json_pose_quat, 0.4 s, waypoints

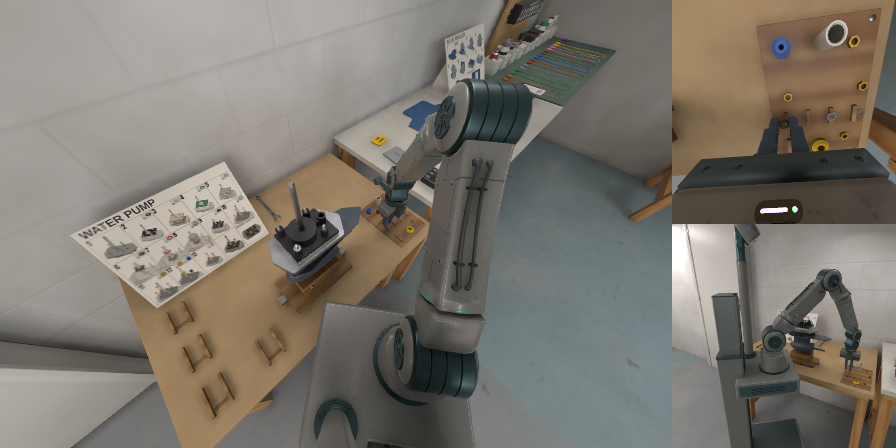R 520 43 46, 0 0 -100, 76 -65 0, 15. Base. Head 9 55. Camera -5 161 740, 57 9 -82, 15 -99 0
{"arm": {"position": [0.520, 0.043, 0.046], "rotation": [0.002, -0.908, -0.420, -0.001], "gripper": 0.015}, "base": [0.000, 0.000, 0.000], "head": [0.153, 0.958]}

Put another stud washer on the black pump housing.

{"arm": {"position": [0.486, 0.104, 0.195], "rotation": [0.001, -0.970, -0.241, 0.001], "gripper": 0.012}}
